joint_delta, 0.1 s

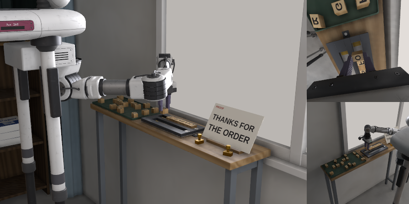R joints 57 92 -82 108 94 -97 -37, 717 -25 67, 1 0 -100, 100 -2 1, 31. Torso joints 679. Base. Camera -407 -1441 564, 58 77 -25, 80 -60 0

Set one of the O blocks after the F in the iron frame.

R513492498492493500464469 T501 B500500500
